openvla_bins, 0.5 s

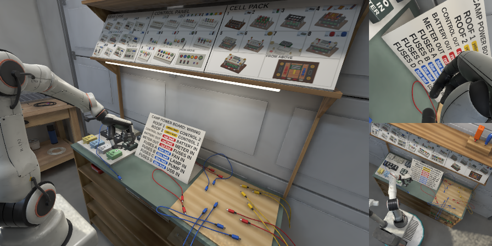R -311 134 875, 28 96 -7, 68 -15 72, 10, tips 24 44 154, 25 89 157, 9 62 105, -14 57 94, -31 55 84. Base. Camera 662, 6 -91 -40

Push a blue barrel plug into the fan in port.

132 131 122 119 128 143 19 128 128 128 128 128 128 128 128 128 128 128 128 128 128 128 128 128 128
